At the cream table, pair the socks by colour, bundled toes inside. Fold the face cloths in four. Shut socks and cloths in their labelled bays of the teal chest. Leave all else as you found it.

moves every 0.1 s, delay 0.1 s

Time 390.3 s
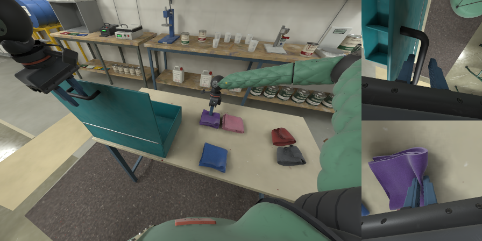C546 R550647409492597477530524592009e644542349 L418559332505599516470516406029e310531260 E488546

R498476492501500499500e502486497
R497474491501500499500
R496473490502500499500
R496473488502500499500
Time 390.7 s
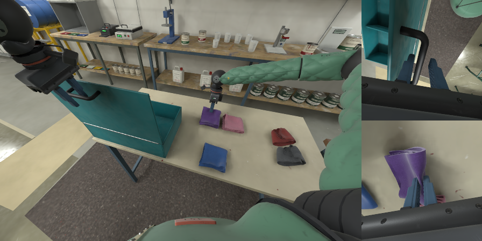C546 R549637406493598479530522593009e646537347 L418560332505599516470516406029e310531260 E488546

R495472485502500499500
R495472485502500500500
R494470486502500500500e504487494
R493466487
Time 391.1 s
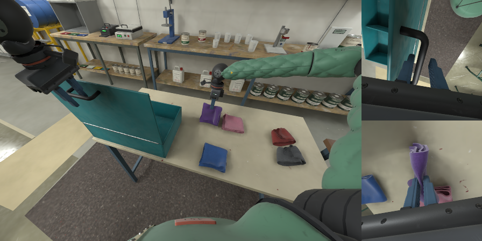C546 R547625400494598483531518593009e650533343 L418560332505599516470516406029e310531260 E488546

R491463488
R488463490
R485463490e494483502
R483464491
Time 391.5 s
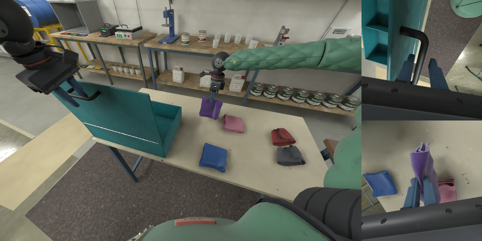C546 R543610396494598484531518594009e651528340 L418560332505599516470516406029e310531260 E488546

R480464491
R475468491
R469469492
R462471493e471479518
